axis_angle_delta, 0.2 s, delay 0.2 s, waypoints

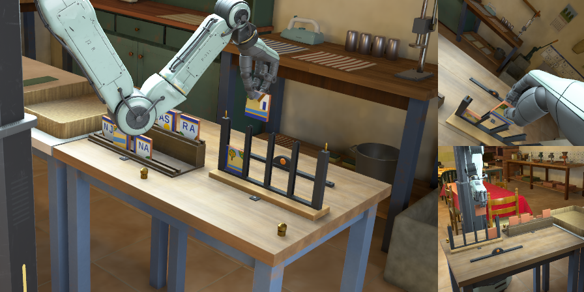R 577 -285 283, 3 -5 -100, 97 -22 4, 3, tips 20 43 148, 31 65 150, 9 66 150, -14 52 68. Base. Camera -867 -949 718, 83 44 -35, 49 -87 7

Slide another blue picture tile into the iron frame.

position: 0.3 -1.4 -1.8; rotation: -0.87 -0.39 -0.29 0.4; gripper: 0.0; thumb: 0.3 2.5 -1.0; index: -0.3 -1.3 -0.6; middle: -0.2 -1.2 -0.6; ring: 0.0 0.0 0.0
base: 0.0 0.0 0.0
